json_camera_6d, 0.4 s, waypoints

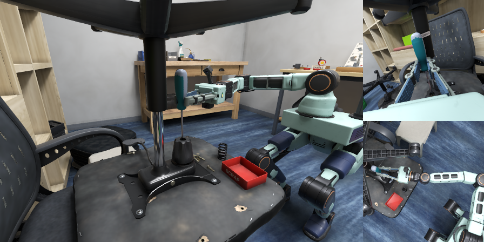R 9 -61 498, -60 25 -76, -80 -22 56, 21. Base. Camera 886, 0 -94 -33
{"arm": {"position": [0.009, -0.061, 0.498], "rotation": [0.027, -0.944, -0.329, -0.799, -0.218, 0.561], "gripper": 0.021}, "base": [0.000, 0.000, 0.000]}

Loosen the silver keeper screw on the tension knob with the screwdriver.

{"arm": {"position": [0.010, -0.063, 0.494], "rotation": [0.033, -0.943, -0.333, -0.399, -0.317, 0.860], "gripper": 0.000}, "base": [0.000, 0.000, 0.000]}
